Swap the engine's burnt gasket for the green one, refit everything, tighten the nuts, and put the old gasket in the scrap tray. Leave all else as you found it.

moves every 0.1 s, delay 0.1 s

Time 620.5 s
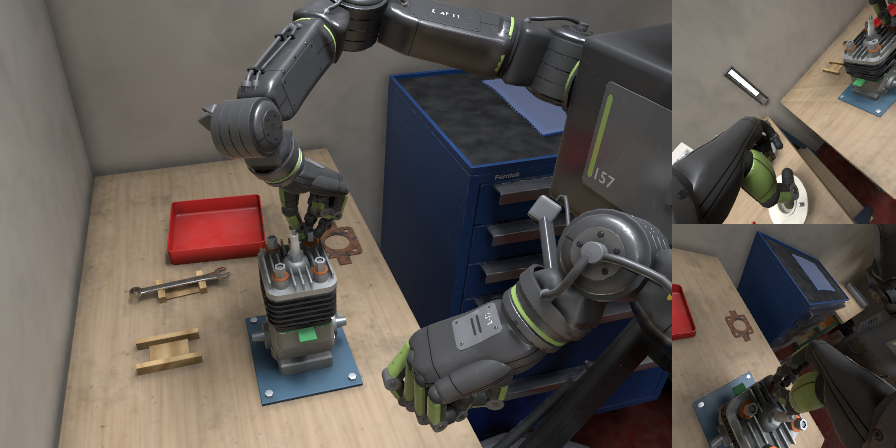C535 R490624423497600497572504569004t515535624i524553625m506556625r490543556l478542551e505561470 L526618342500600500600500499018t517477606i517430608m506456574r490460566l479461560e602570284

R501500501501524498500t501512496i498493497m500495497
R500500500501538497500t502513496
R500500501501549495500e501508517
R500500501501554494500
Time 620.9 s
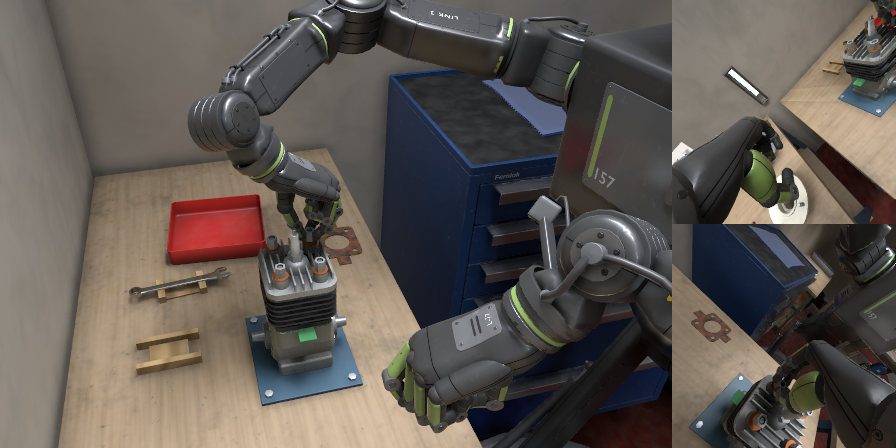C535 R489624423501600499595500532003t514536624i524553625m506556625r490543556l478542551e505563472 L526618342500600500600500499018t517477606i517430608m506456574r490460566l479461560e602570284

R501500501500554493500e506508533
R501500502498554493500
R501500502496554494500
R502500502495554495500
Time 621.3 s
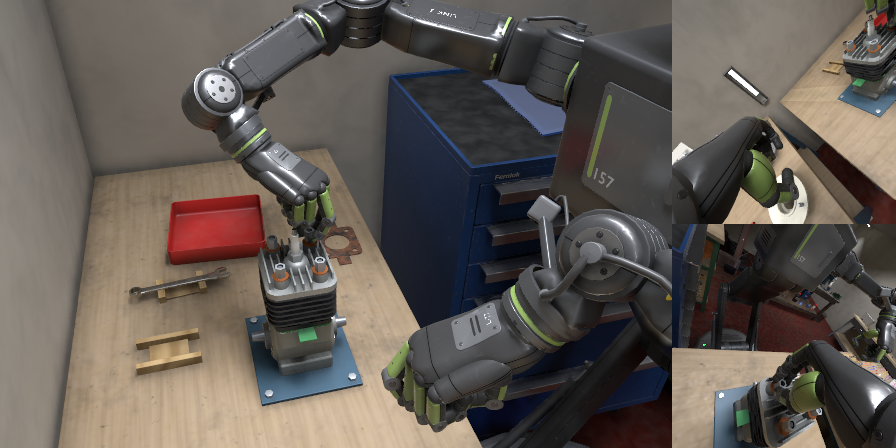C535 R489624423510599493587488452003t514537624i525553625m506557625r490543556l478542551e508566487 L526618342500600500600500499018t517477606i517430608m506456574r490460566l479461560e602570284

R502500502495554496500
R503500502495554498500
R503501501496552499500e538504546
R503500500497541500500
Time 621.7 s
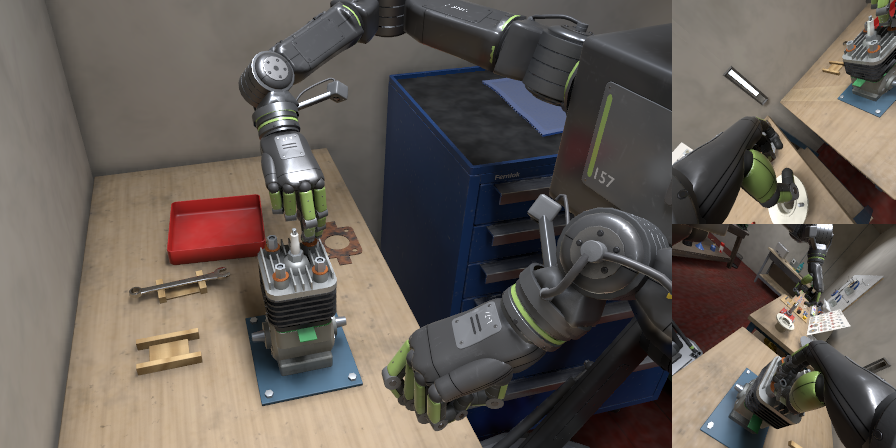C535 R489624424504598480523479405003t514538623i525553625m506558625r490543556l478542551e522570512 L526617342500600500600500499018t517477606i517430608m506456574r490460566l479461560e602570285

R502500499498530500500t504510497i497492497m500493497
R502500499499526500500
R502500499500525501500e512493509
R502500499500524501500
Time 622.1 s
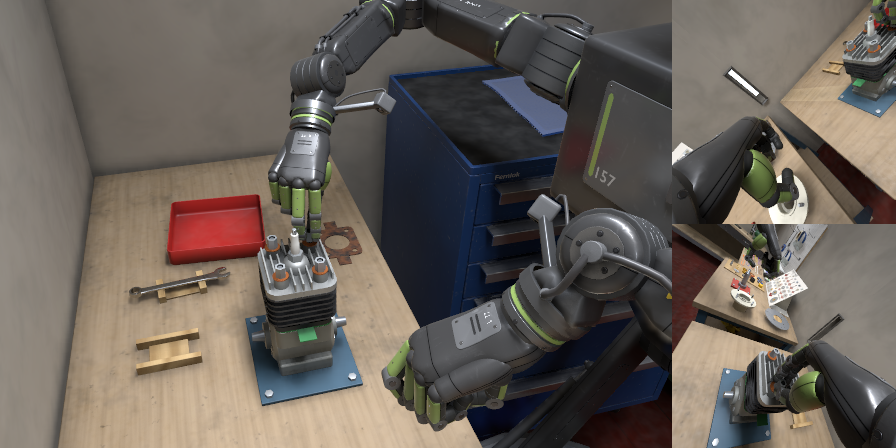C535 R489624424494597478477477405003t515537624i524554626m506557625r490543556l478542551e532570522 L526618342500600500600500499018t517477606i517430608m506456574r490460566l479461560e602570285

R501500499501522500500e503500502
R501500499501522499500
R501500499501523499500e497506498
R501500499501523500500
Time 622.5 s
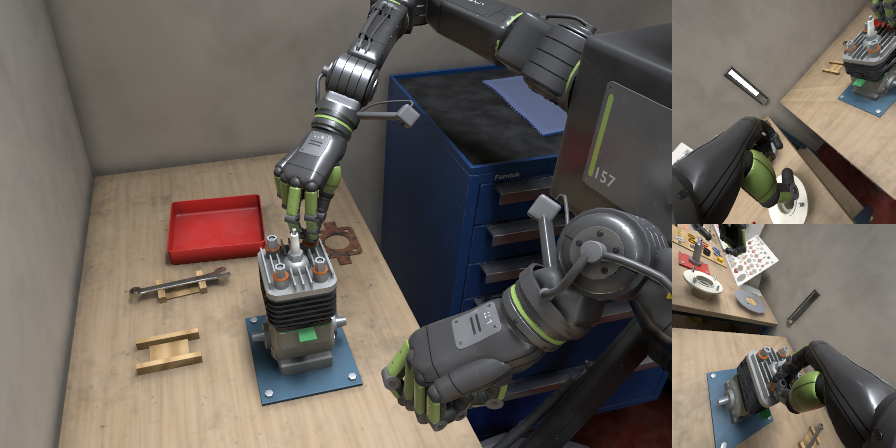C535 R490624424488598481447478418003t515537624i524554626m506557625r490543556l478542551e534569524 L526618342500600500600500499018t517477606i517430608m506456574r490460566l479461560e602570285

R501500499502528499500e487504491
R500500499502536498500
R500500498502543497500
R499500498502549496500
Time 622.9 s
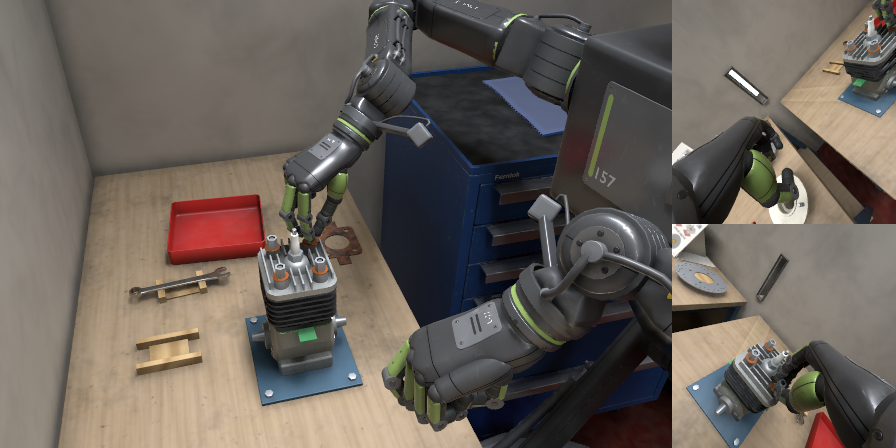C535 R490624423485598490415482450003t515537624i524554626m506557625r490543556l478542551e528570519 L526617342500600500600500499018t517477606i517430608m506456574r490460566l479461560e602570285

R498500498502553494500e457483437
R498500499501555493500
R498500500500555493500e474488441
R499500501498554493500e486476447
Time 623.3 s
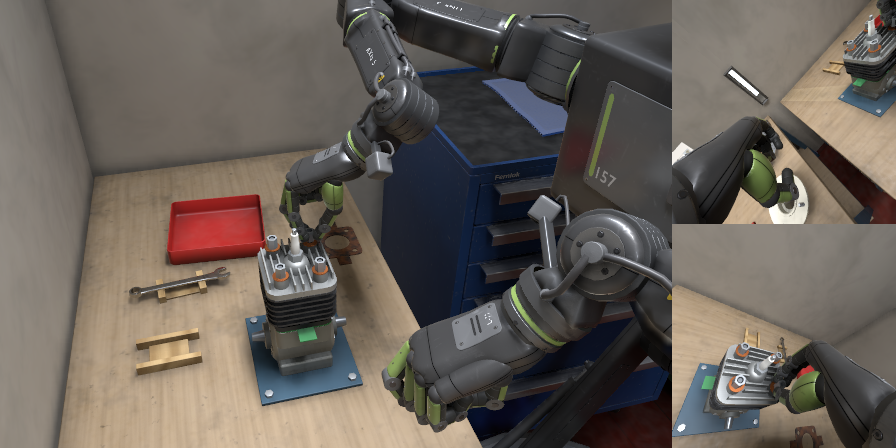C535 R490624423492600500404492526003t515536624i524553625m506556624r490543556l478542551e512564495 L526618342500600500600500499018t517477606i517430608m506456574r490460566l479461560e602570285

R499500501497554494500e494469453
R500500502496555495500e499472460
R500500502496553496500e500483470
R501500502497543498500e500491480
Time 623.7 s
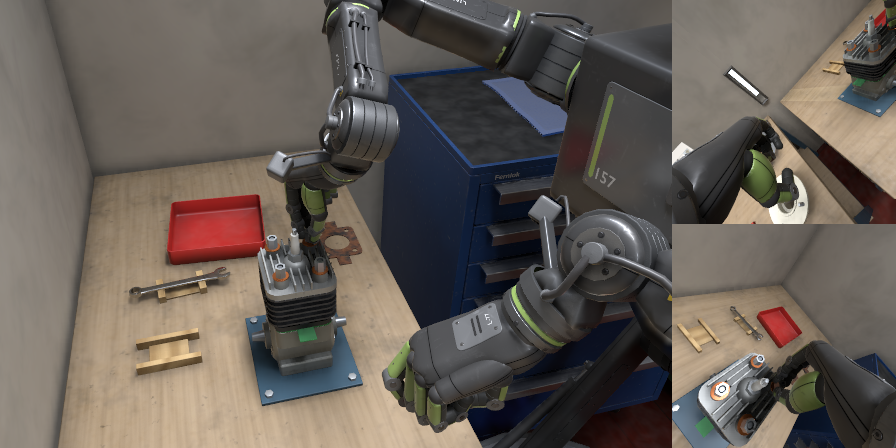C535 R490624423500600497453503588004t515536624i524552625m506556625r490543556l478542551e508554475 L526618342500600500600500499018t517477606i517430608m506456574r490460566l479461560e602570285

R501499501498530499500e501492486
R501499501499516499500
hold
hold
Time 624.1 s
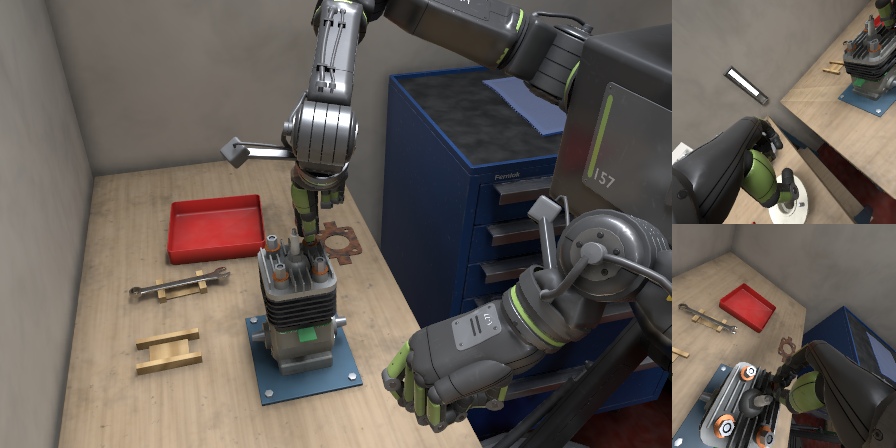C535 R490624423500600494489505599004t515536624i524552625m506556625r490543556l478542551e509550469 L526618342500600500600500499018t517477606i517430608m506456574r490460566l479461560e602570285

Rt502507498i499496498m500497499
R502500501500499500500t501502500i500499500m500499500
R502500501500498500500t500499500i500501500m500501500
R501500501500496500500t500497500i500503500m500504500
R501500501500488500500t500495500i500506500m500506500
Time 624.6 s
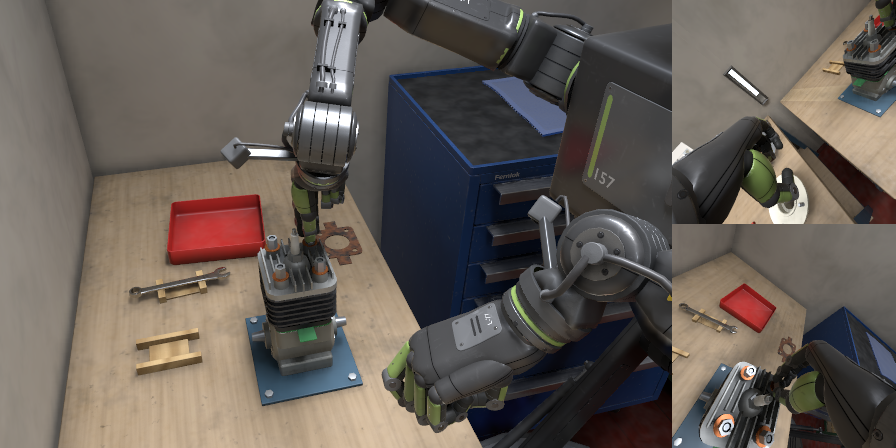C535 R490624423500600495487505599005t515535625i524554626m506557625r490543556l478542551e509550469 L526618342500600500600500499018t517477606i517430608m506456574r490460566l479461560e602570284

R501499501501477500500t500495500i500510500m500507501r500499502l500500503e503494505
R501498501503463501500t500498500i499510500m500504501r500498506l501498505
R501498500504452503500i499505500m500501500r500498504l501497505
R502499500504447504500i499500500r500498506l501498505e508492524
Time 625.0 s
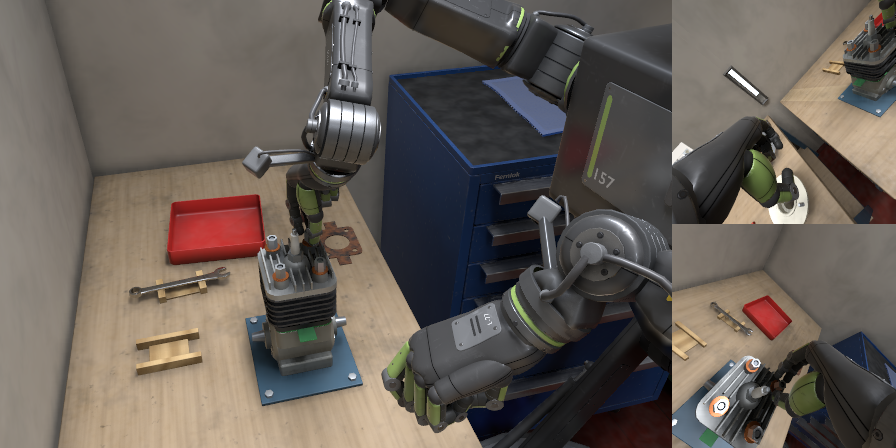C535 R490624423501600497454503589018t515530624i524563625m506564625r490542558l478541553e510548472 L526618342500600500600500499018t517477606i517430608m506456574r490460566l479461560e602570284

R502499501504446505500i500498500r500499505l500500503
R503499501503447506500l500500502e509512546
R502500501502447507500l500500502e511531560
R501500502500447508500r500500501e521540570
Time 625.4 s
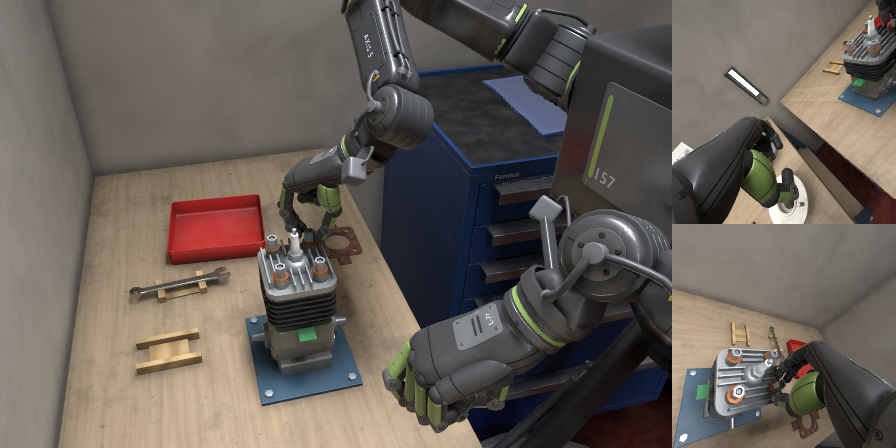C535 R490624423493600501404493527017t515531624i524563625m506563625r490540565l478540558e513548487 L526618342500600500600500499018t517477606i517430608m506456574r490460566l479461560e602570284

R501499503498448507500
R501499504498453505500
R501499503498459504500
R500499501497464503500
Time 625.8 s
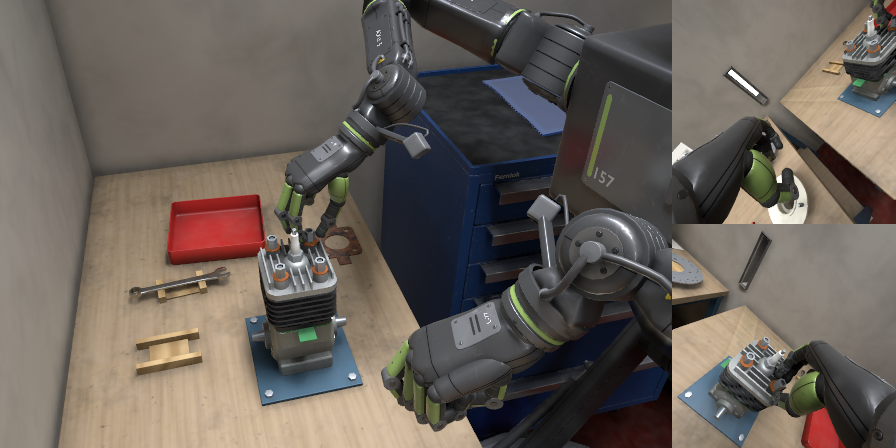C535 R490624424485599492414483452017t515531624i524563625m506563625r490540566l478539560e526563515 L526618342500600500600500499018t517477606i517430608m506456574r490460566l479461560e602570284

R498498501497471501500
R498499501498476500500
R499499501499478501500
R499498501499478501500e500504500
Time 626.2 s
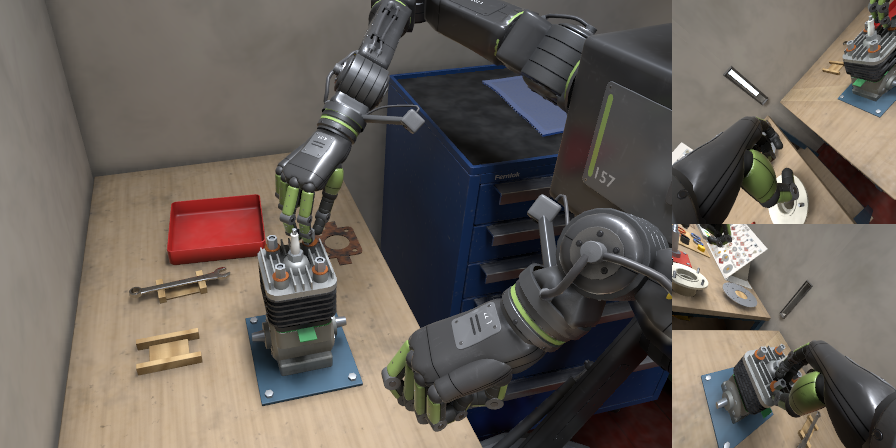C535 R490624424488598482445479419017t515531624i524563625m506563625r490540566l478539560e533568523 L526618342500600500600500499018t517477606i517430608m506456574r490460566l479461560e602570285

R499499501499477501500
R499499501500476500500e493510496
R500498500500474500500
R501499499500473500500e487511491
